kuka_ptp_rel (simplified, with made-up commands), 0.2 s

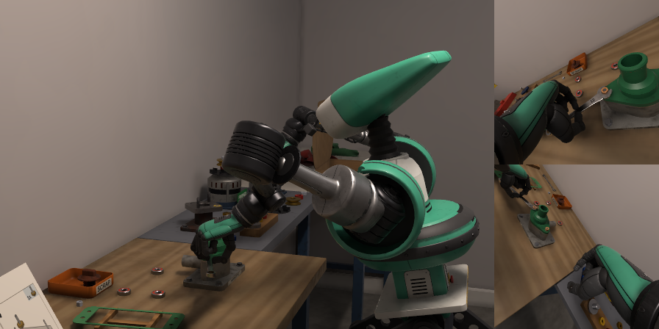R joints 141 90 -103 132 -80 72 -165, 420 -246 185, -1 2 -100, 86 51 0, 14, tips 15 26 124, 16 67 125, 7 43 74, -10 40 66, -21 39 60. L joints 143 42 -127 140 56 -79 121, 459 124 75, 19 -1 -98, -93 -32 -17, 1, tips 18 -33 108, 20 -51 105, 7 -45 62, -10 -43 56, -22 -42 51. Torso joints 164. Base. Camera -96 1555 575, 30 -94 -17, -95 -31 1

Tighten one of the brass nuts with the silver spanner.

R: PTP_REL {A1 0.08, A2 -0.11, A3 0.07, A4 -0.10, A5 0.09, A6 0.07, A7 0.02}
L: PTP_REL {A1 -1.78, A2 2.94, A3 0.30, A4 0.66, A5 -4.94, A6 0.77, A7 -3.52}
L: GRIP(4.1)
L: SET_thumb({thumb_x 0.5, thumb_y 4.8, thumb_z 1.9})
L: SET_index({index_x -0.9, index_y -4.9, index_z 2.4})
